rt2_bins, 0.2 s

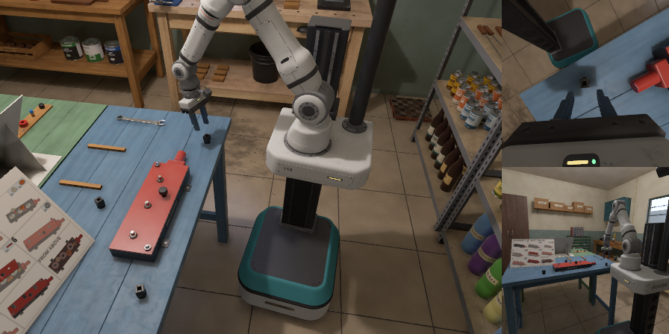R 23 -411 81, 7 22 -97, 95 -30 0, 43. Base. Camera 1042 67 898, -70 -19 -68, -27 96 1

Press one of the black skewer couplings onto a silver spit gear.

0 129 131 125 128 128 128 155 128 128 128
